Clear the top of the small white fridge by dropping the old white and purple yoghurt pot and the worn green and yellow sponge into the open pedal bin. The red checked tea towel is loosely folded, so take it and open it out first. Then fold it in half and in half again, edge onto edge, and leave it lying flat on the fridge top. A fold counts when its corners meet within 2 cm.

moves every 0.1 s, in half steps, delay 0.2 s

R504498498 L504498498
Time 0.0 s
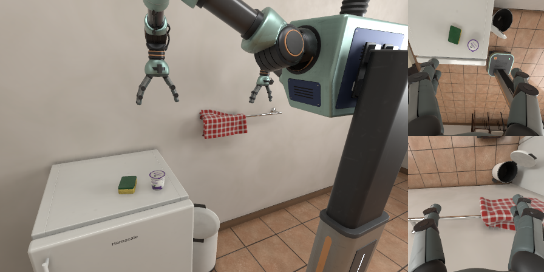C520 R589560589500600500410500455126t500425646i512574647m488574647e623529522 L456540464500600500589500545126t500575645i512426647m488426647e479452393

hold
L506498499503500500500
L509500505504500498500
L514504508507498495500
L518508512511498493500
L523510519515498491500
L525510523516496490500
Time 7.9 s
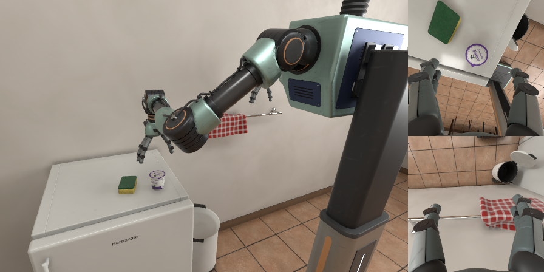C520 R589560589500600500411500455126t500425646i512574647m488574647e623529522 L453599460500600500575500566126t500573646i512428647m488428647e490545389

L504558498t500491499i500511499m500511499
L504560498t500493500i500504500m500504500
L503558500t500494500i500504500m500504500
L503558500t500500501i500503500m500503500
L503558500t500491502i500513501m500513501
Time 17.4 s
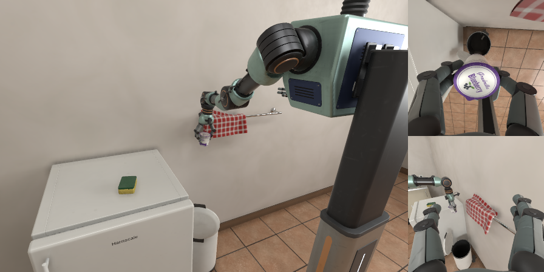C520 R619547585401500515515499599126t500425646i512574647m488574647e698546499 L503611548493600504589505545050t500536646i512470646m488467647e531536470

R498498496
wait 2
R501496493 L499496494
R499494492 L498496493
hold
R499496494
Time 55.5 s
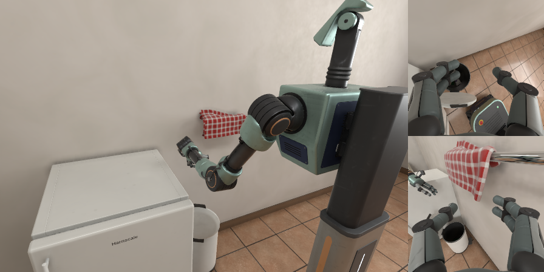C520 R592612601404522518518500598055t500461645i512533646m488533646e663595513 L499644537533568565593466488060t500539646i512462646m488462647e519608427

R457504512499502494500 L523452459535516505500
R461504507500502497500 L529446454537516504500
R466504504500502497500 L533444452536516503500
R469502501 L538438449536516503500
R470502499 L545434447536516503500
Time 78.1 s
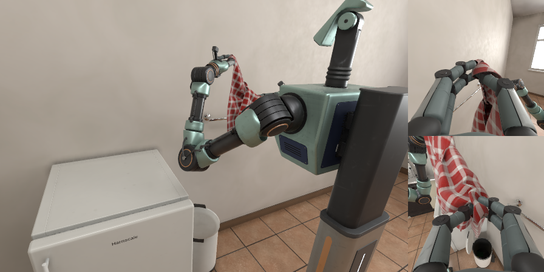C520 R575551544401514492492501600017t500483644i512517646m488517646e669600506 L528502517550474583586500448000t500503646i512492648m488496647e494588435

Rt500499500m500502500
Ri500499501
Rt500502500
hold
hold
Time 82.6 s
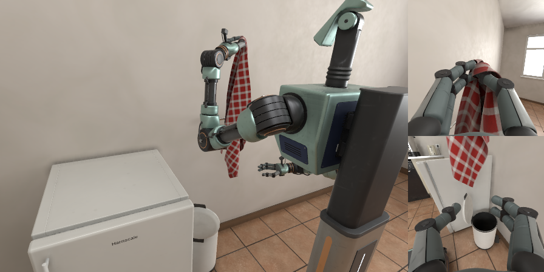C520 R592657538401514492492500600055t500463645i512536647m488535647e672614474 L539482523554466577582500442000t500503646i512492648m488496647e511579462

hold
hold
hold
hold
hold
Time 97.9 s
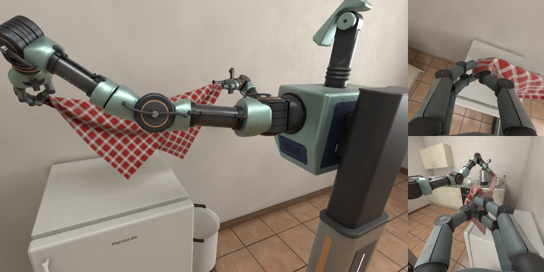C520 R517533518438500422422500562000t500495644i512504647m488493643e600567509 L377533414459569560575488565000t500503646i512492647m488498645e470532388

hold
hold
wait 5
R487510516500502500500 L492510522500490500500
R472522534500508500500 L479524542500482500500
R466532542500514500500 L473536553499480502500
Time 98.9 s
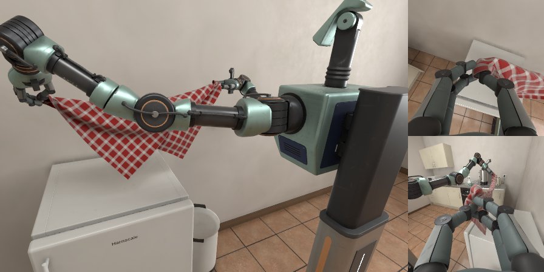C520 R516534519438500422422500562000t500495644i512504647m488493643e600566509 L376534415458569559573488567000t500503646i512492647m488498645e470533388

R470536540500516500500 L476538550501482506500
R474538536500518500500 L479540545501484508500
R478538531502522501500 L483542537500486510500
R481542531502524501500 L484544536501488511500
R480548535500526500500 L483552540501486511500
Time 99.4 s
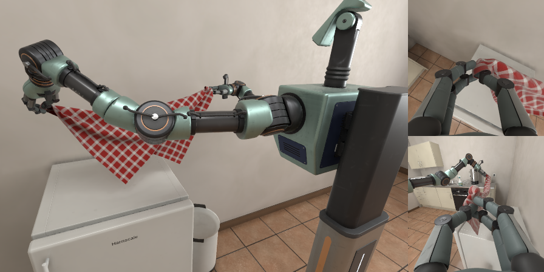C520 R507544530427500432432500573000t500495644i512504647m488493643e601563511 L368545428446567551562491578000t500503646i512492647m488499645e471540383

R477556538498528499500 L482560545501486511500
R476564540499530502500 L481570546501486511500
R479566539497530503500 L483572543501486511500
R482570535496528505500 L487576538500484510500
R488570531496526505500 L491576534501486508500
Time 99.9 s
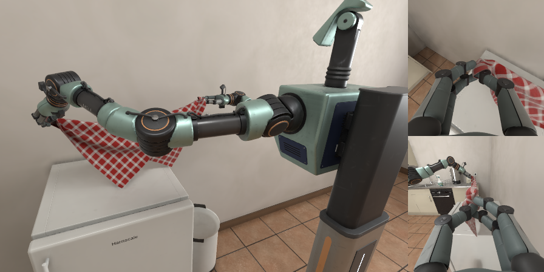C520 R500560541412499452452501588000t500495644i512504647m488493643e603571508 L362562440434561544553496585000t500503646i512492647m488499645e472546382

R492574529496526505500 L492578532501486508500
R493574528495526506500 L492578529501486508500
R493572528495526506500 L493576531499486507500
R494570526495524506500 L493574528501488506500
R495556522497520507500 L496562525501490506500
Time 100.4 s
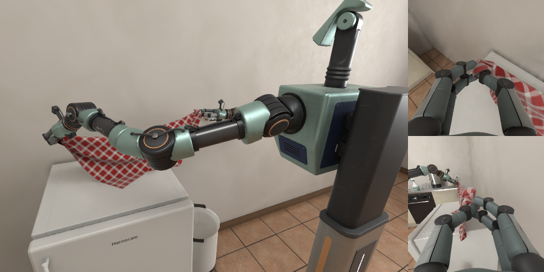C520 R496579550404493474474503596000t500495644i512504647m488493643e605579505 L358583448425556535542499591000t500503646i512493647m488499645e473561391

R497546516496516505500 L498550519501492506500
R501524508499510502500 L501526511500494503500
L503508503
R505498497
hold
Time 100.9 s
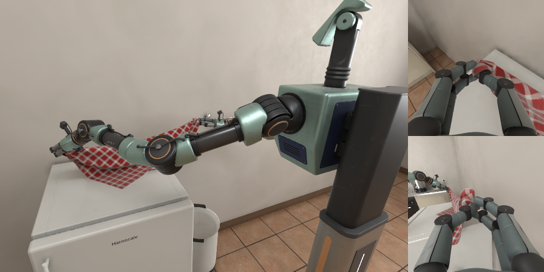C520 R494590554402489486485504599000t500495644i512504647m488493643e605579505 L357595453421553531537500593000t500503646i512493647m488499645e474568398

hold
R504496498
hold
L505494497
hold
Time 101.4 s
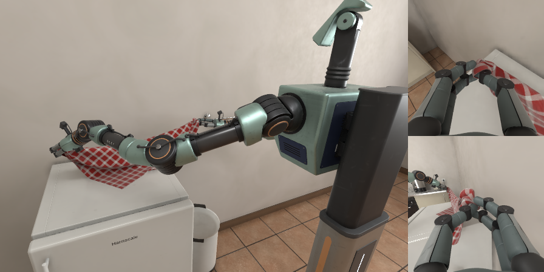C520 R494590554402489485485504599000t500495644i512504647m488493643e605579505 L357595453421553531537500593000t500503646i512493647m488499645e474568399

L505494497
hold
hold
R504498498 L504498498
R504508498e499506502 L504508498e499512507
R505522497e499524502 L504524498e499530507
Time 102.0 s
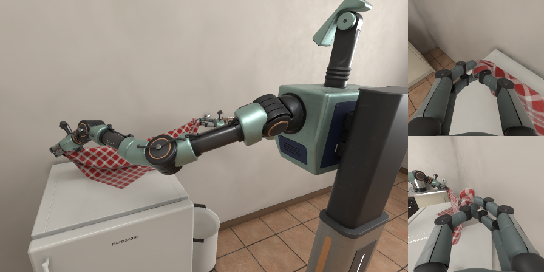C520 R494590554402489485485504599000t500495644i512504647m488493643e605579505 L357595453421553531537500593000t500503646i512493647m488499645e474568398

R505540497e500536503 L504538498e499542507
R504548498e498532509 L503548500e501548508
R504550498e498530509 L503550500e501548508
R504544498e498534506 L504544498e501546508
R504538498e499538502 L504536498e501544506
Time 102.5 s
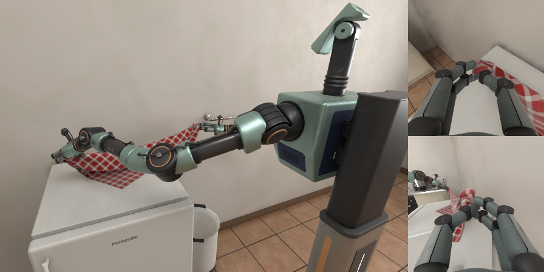C520 R494600554402489485485504599000t500495644i512504647m488493643e605588506 L357605453421554531537500593000t500503646i512493647m488499645e475578398

R505536497e499540502 L504536498e501544506
R505536497e499540502 L504536498e501544506
R504530498e500544497 L504528498e499540504
R504514498e500532497 L504512498e499528504
hold
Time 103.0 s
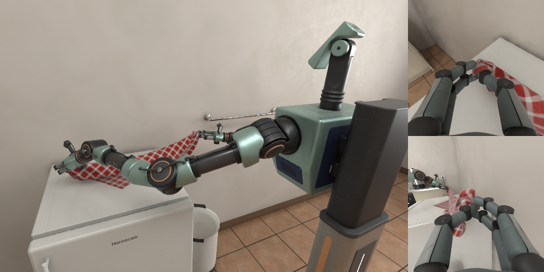C520 R495611554402489485485504599000t500495644i512504647m488493643e605600505 L357616452421553531537500593000t500503646i512493647m488499645e474589398

L504494498
hold
hold
hold
Lt500472480i500524487m500518490
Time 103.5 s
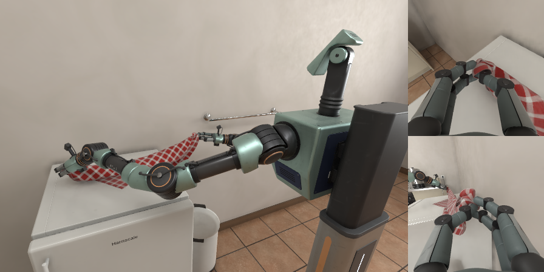C520 R495612554402489485485504599000t500495644i512504647m488493643e605602505 L357617453421553531537500593000t500503646i512493647m488499645e474590398

Lt500493493i500506495m500500498
Lt500519499i500484499m500478501
Lt500526500i500476500m500471502
Lt500530500i500474500m500470501
Lt500517500i500485500m500484500
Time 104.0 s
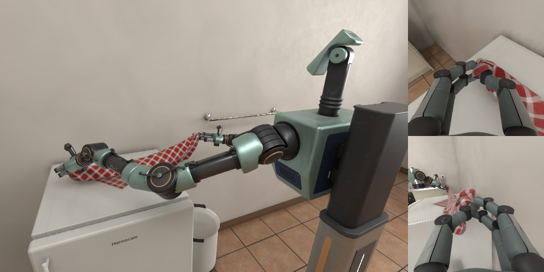C520 R495612554402489485485504599000t500495644i512504647m488493643e605602505 L357617453421553531537500593005t500511644i512488646m488489645e474590398

Lt500506500i500495500m500494500
hold
hold
Lm500501500
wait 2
L516480480495504493500
L532466464488506483500
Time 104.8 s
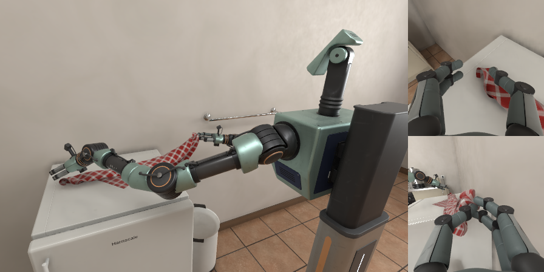C520 R495612554402489485485504599000t500495644i512504647m488493643e605602505 L357617453421553531536500593047t500532645i512469647m488468646e474590398

L552460464483510476500
L570472479481512472500
L584486498480512471500
L592496510480512471500
L596502518479512468500
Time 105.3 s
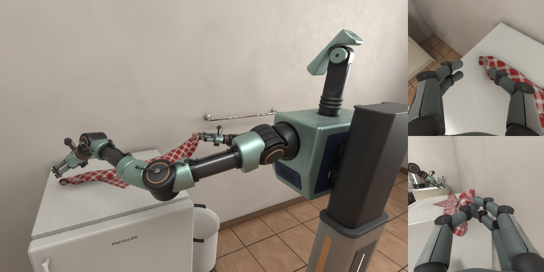C520 R495612554402489485485504599000t500495644i512504647m488493643e605602505 L369611447434570529544504590046t500532645i512469647m488469646e473581386

L593506521479512468500
L591512530479514468500
L588518534481514469500
L583522541481512469500
L579526545480512471500
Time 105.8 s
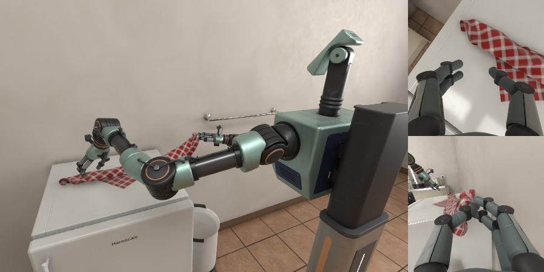C520 R495612554402489485485504599000t500495644i512504647m488493643e605602505 L392614453459589520555507583046t500532645i512469647m488469646e473583390

L572524545481510472500
L561522539483508476500
L550516530487508482500
L539512521491506485500
L521506509493502492500
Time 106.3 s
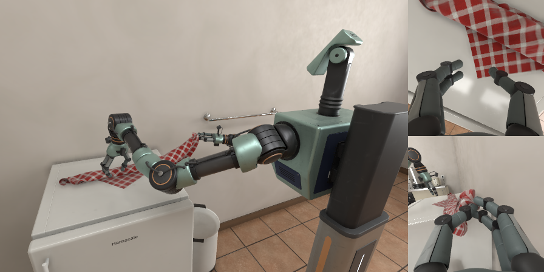C520 R495612554402489486485504599000t500495644i512504647m488493643e605602505 L411621464483598507564505576046t500532645i512469647m488469646e475593410

L509500502
L504498498500500500500
hold
hold
L509516502
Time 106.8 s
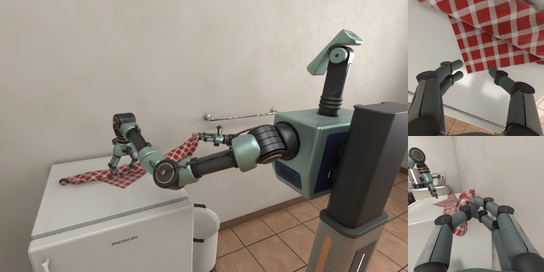C520 R495612554402489485485504599000t500495644i512504647m488493643e605602505 L415622466489599504566505575046t500532645i512469647m488469646e476593413

L515536507
L513544506
L506538502
L503532500
L504526498
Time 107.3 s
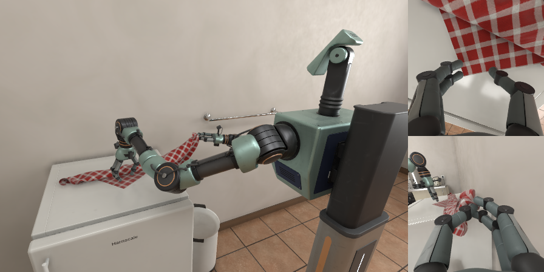C520 R495612554402489485485504599000t500495644i512504647m488493643e605602505 L416630467488599504566505575046t500532645i512469647m488469646e478597412

L504514498
hold
hold
hold
hold
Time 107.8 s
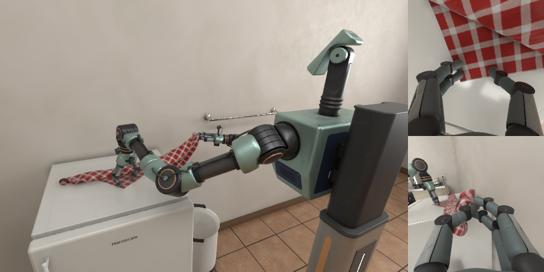C520 R495612554402489485485504599000t500495644i512504647m488493643e605602505 L416634467488599505566504575046t500532645i512469647m488469646e478598411

L503504497
L501506498
Lt500501501
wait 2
Lt500496500i500505500m500504500
Lt500495500
Li500505500m500504500
Lt500496500i500505500m500504500
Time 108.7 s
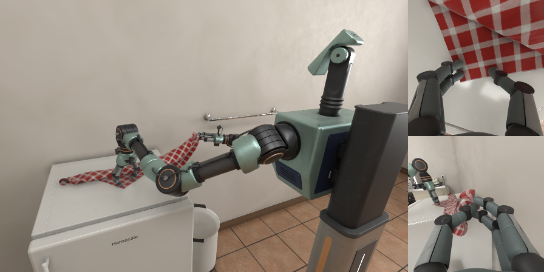C520 R495612554402489485485504599000t500495644i512504647m488493643e605601505 L416634467489599505566504575041t500530645i512472647m488471646e478598411

Lt500496500i500505500m500504500
Lt500496500i500505500m500504500
Lt500496500i500505500m500504500
Lt500496500i500505500m500504500
L503506497t500496500i500505500m500504500
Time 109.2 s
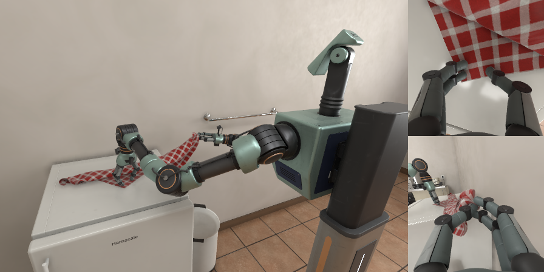C520 R495612554402489485485504599000t500495644i512504647m488493643e605601505 L416634467489599505566504575031t500526645i512479647m488476646e478598411

Li500505500m500504500
L501508496t500496500i500505500m500504500
Li500505500m500504500
Lt500497501i500505500m500504501
L503506497t500497501i500505500m500504501
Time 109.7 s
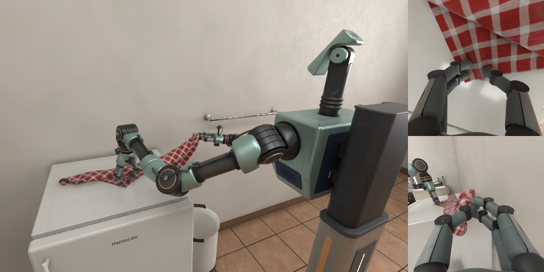C520 R495612554402489485485504599000t500495644i512504647m488493643e605601505 L416634467488599505566504575020t500521645i512486647m488482646e478598411

Lt500497501i500505500m500504501
Lt500496500i500505500m500505500
Lt500495500i500505500m500505500
Li500505500m500505500
Lt500496500i500505500m500505500
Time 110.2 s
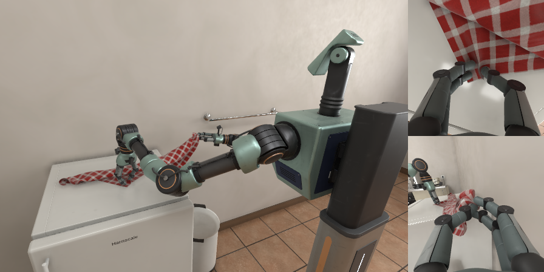C520 R495612554402489485485504599000t500495644i512504647m488493643e605601505 L416634467488599504566504575009t500516645i512492647m488488646e478598411

Lt500496501i500505500
Lt500496501i500505500m500504501
Lt500495500m500504500
Lt500500499m500505500
Lm500506500
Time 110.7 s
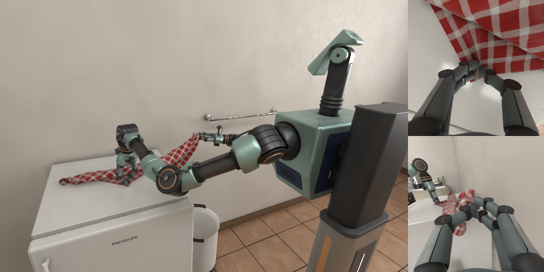C520 R495612554402489485485504599000t500495644i512504647m488493643e605601505 L416634467488599504566505575000t500512646i512497648m488493647e478598411

Lt500501500m500505500
Lt500499500m500499500
Lt500487495i500511494m500507496
Lt500476487i500520488m500516491
Lt500469480i500526483m500523486
L503504497t500470481m500521487
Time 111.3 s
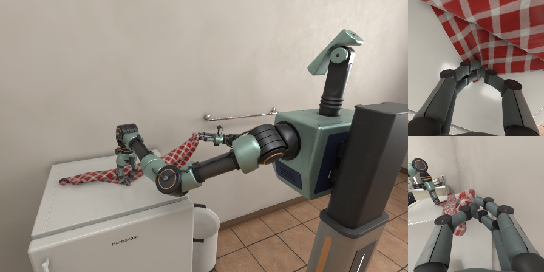C520 R495612554402489485485504599000t500495644i512504647m488493643e605602505 L416634467488599504566505575000t500511645i512499647m488498645e478598411

hold
hold
hold
R507474488500494500500 L499472494502504501500
R512448479501486498500 L496440489506508502500
R517424470503480497500 L493408487511512506500t500472482
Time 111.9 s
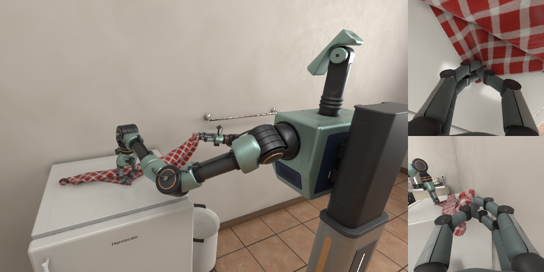C520 R495612554402489485485504599000t500495644i512504647m488493643e605602505 L416634467488599504566504575000t500509644i512500646m488500644e478598411

R520412465505476497500 L494392485512512507500
R522406463505474497500 L492384481512514510500
R520408465504474495500 L491388480513514513500
R519408464504474495500 L489392476513512516500
R517408463504474498500 L488392473512510517500
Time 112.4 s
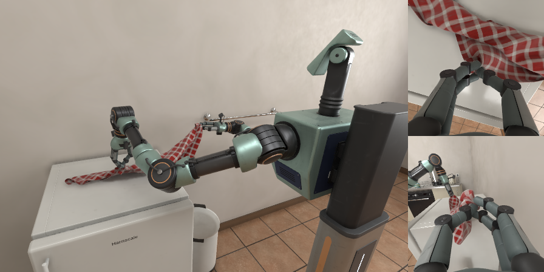C520 R499590545407494464464502593000t500495644i512504647m488493643e604601505 L413607463482597517575503566000t500509644i512500646m488500644e473586402

R520406462504474498500 L488390467512512520500
R520406462503474497500 L488392467512512523500
R520408462503474497500i500472483 L489394466512510523500i500524485
R521410461503476497500 L488394467512510523500
R521410461503478500500 L488394467512510523500
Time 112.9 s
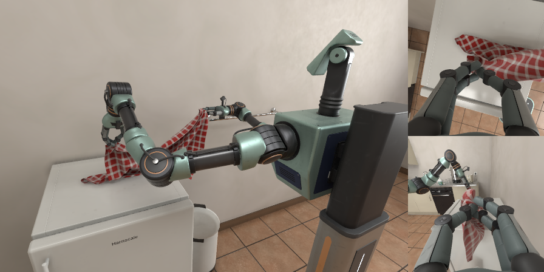C520 R503566535418498443443500582000t500495644i512504647m488493643e601590510 L409579456467590529580510559000t500509644i512501646m488500644e471572389

R521410458502480501500 L486394466512510523500
R522412456500480500500 L486394466512512523500
R524414458500482500500 L488396467511512522500
R523414459500482500500 L487398469511510522500
R521412458499480502500 L487396469512510523500
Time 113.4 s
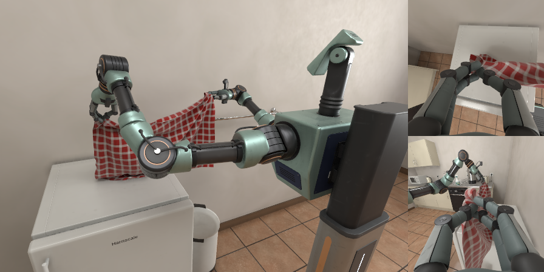C520 R508543524429500429429500571000t500495644i512504647m488493643e598578512 L404551447454578542582520553000t500509644i512501646m488500644e471562383

R521416458499482502500t500528481 L487398469511510524500
R521418458500484500500 L487400469511510522500
R520426462500484500500 L490410471509508520500
R519436469500486500500 L493418477509506518500
R517448475500490500500 L493432479507506516500
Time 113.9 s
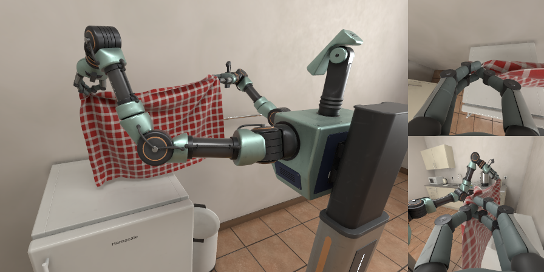C520 R513522513442500419419500558000t500495644i512504647m488493643e596563513 L399525440445563555582531548000t500509644i512501646m488500644e468558397

R513460480499492502500 L494446485506504512500
R508478486 L498470490504502508500
hold
R504498498500500500500
L504496498
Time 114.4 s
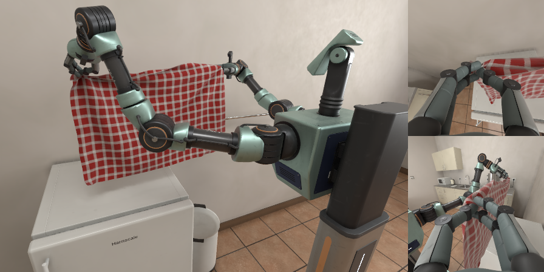C520 R515513509447499415415500553000t500496644i512504647m488493643e595557512 L398514437442555559581536546000t500509644i512501646m488500644e468552402

hold
hold
hold
hold
hold
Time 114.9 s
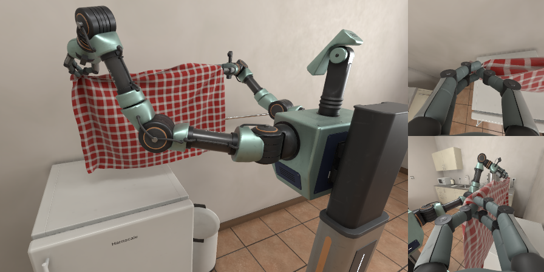C520 R515513509447499415415500553000t500496644i512504647m488493643e596557512 L398514437441555559581536546000t500509644i512501646m488500644e468552402

hold
R506498499
hold
hold
hold
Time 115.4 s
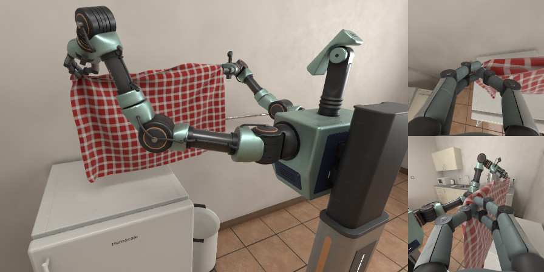C520 R515513509447499415415500553000t500496644i512504647m488493643e596557512 L398514437441555559581536546000t500509644i512501646m488500644e468552402

hold
hold
hold
hold
hold
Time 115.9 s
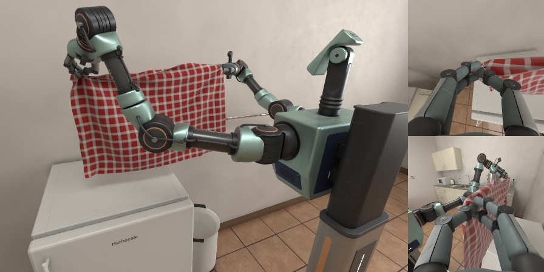C520 R515513509447499415415500553000t500496644i512504647m488493643e596557512 L398514437441555559581536546000t500509644i512501646m488500644e468552402

hold
hold
hold
hold
hold
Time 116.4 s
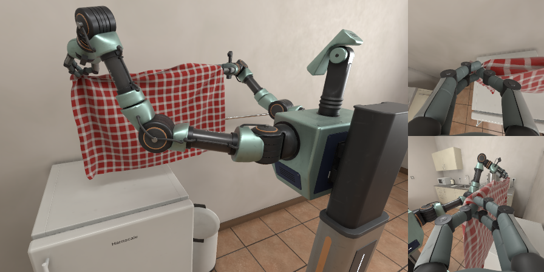C520 R515513509447499415415500553000t500496644i512504647m488493643e596557512 L398514437441555559581536546000t500509644i512501646m488500644e468552402

hold
hold
hold
hold
hold
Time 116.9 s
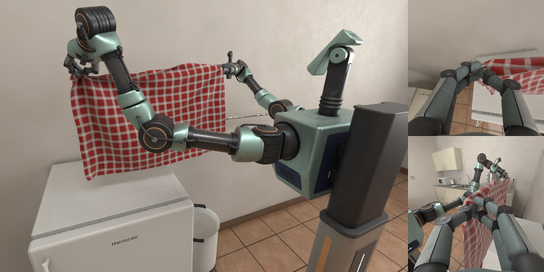C520 R515513509447499415415500553000t500496644i512504647m488493643e596557512 L398514437441555559581536546000t500509644i512501646m488500644e468552402

hold
hold
hold
hold
hold
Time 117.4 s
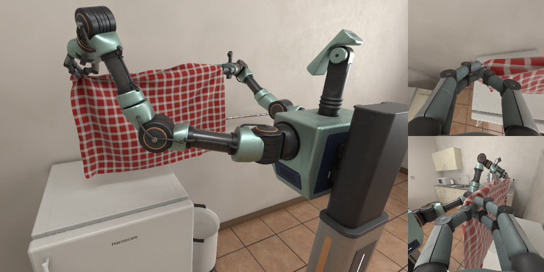C520 R515513509447499415415500553000t500496644i512504647m488493643e596557512 L398514437441555559581536546000t500509644i512501646m488500644e468552402

hold
hold
hold
hold
hold
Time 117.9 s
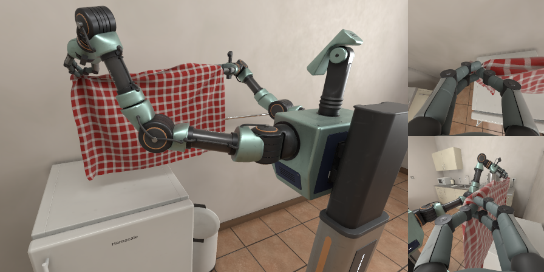C520 R515513509447499415415500553000t500496644i512504647m488493643e596557512 L398514437441555559581536546000t500509644i512501646m488500644e468552402

hold
hold
hold
hold
hold
